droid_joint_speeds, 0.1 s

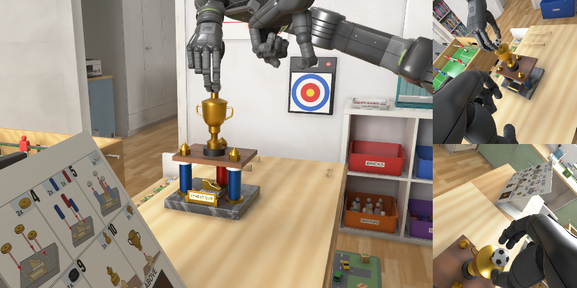R joints 125 47 -105 62 137 -87 -62, 560 -294 1033, -3 -1 -100, 18 98 -1, 40, tips 15 19 124, 24 74 125, 6 74 125, -10 41 65, -22 40 58. L joints 116 24 -74 94 105 -73 19, 450 -43 1079, -12 -7 -99, -50 87 0, 28, tips 16 -17 107, 16 -76 108, 6 -44 74, -10 -40 66, -21 -39 60. Torso joints 189. Base. Camera 596 604 1125, -4 -97 -25, -100 5 0

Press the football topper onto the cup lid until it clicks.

[0.01, -0.01, 0.01, -0.02, 0.00, -0.03, 0.01, 0.58, 0.000, 0.000, 0.000, 0.000, 0.000, 0.000, 0.000, 0.000, 0.000, 0.000, 0.000, 0.000, -0.004, -0.011, 0.006, 0.00, 0.00, 0.00, 0.00, 0.00, 0.00, 0.00, 0.71, 0.000, 0.000, 0.000, 0.000, 0.000, 0.000, 0.000, 0.000, 0.000, 0.000, 0.000, 0.000, 0.000, 0.000, 0.000, 0.000, 0.000, 0.000, 0.00]
